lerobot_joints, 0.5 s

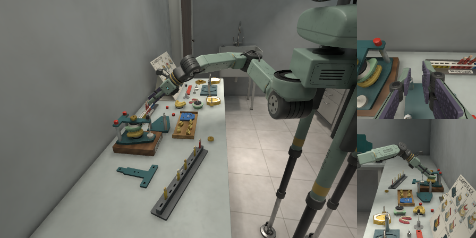R joints 75 102 -77 124 -113 62 55, 788 -55 167, 76 6 -64, 9 -100 1, 20. Torso joints 592. Base. Camera 427 691 503, 26 -84 -48, -96 -27 -5
{"j1.pos": 74.7, "j2.pos": 101.6, "j3.pos": -77.1, "j4.pos": 124.4, "j5.pos": -112.7, "j6.pos": 61.6, "j7.pos": 55.5, "grip.pos": 17, "t1.pos": 592.1, "forward.pos": 0.0, "left.pos": 0.0, "turn_left.pos": 0.0}

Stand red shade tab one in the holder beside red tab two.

{"j1.pos": 86.5, "j2.pos": 87.7, "j3.pos": -67.9, "j4.pos": 135.5, "j5.pos": -73.5, "j6.pos": 58.6, "j7.pos": -2.4, "grip.pos": 17, "t1.pos": 592.6, "forward.pos": 0.1, "left.pos": -0.1, "turn_left.pos": 0.0}
